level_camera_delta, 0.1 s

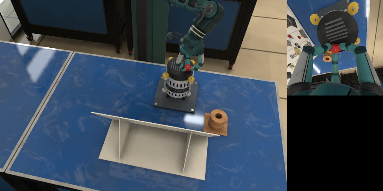R 173 769 770, 0 100 0, 87 0 49, 24, tips 0 -20 151, 19 11 152, -16 9 151. Base. Camera 981, -1 78 63, 100 1 0

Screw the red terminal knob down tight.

R499500500500520500485t500505498i492495496m507496497 B500500500
